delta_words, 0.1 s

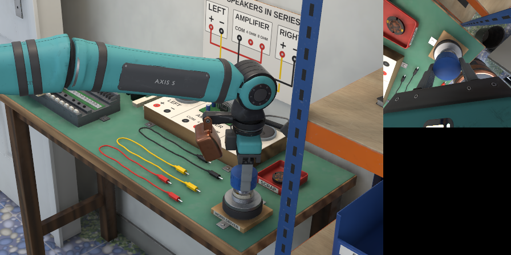R 128 776 1129, -1 100 0, 4 0 -100, 56. Camera 875, 1 50 87, 100 -2 0

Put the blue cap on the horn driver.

R right 1 down 5 near 2 ccw 1 close 10
